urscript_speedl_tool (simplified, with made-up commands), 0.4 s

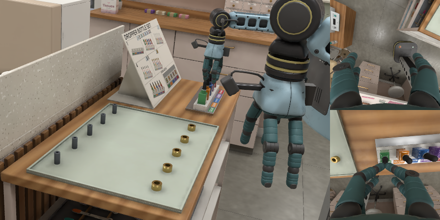R 221 460 1502, 0 100 0, 35 0 94, 0, tips 18 -7 131, 19 8 131, -19 23 131, -19 -23 131. L 192 297 582, 0 100 0, -6 0 100, 112, tips 19 66 131, 19 -66 131, -19 -66 131, -19 66 131. Base. Camera 1459, 4 38 93, 99 -10 0

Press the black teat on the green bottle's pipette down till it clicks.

right: speedl(in_tool([-0.001, 0.001, 0.024, 0.00, 0.00, 0.00]), a=5)
right: rq_move(255)
right: set_thumb([0.000, 0.000, 0.000])
right: set_index([0.000, 0.000, 0.000])
right: set_middle([0.000, 0.000, 0.000])
right: set_ring([0.000, 0.000, 0.000])
left: speedl(in_tool([0.000, 0.000, 0.000, 0.00, 0.00, 0.00]), a=5)
left: rq_move(0)
left: set_thumb([0.000, 0.000, 0.000])
left: set_index([0.000, 0.000, 0.000])
left: set_middle([0.000, 0.000, 0.000])
left: set_ring([0.000, 0.000, 0.000])
set_base([0.000, 0.000, 0.000])
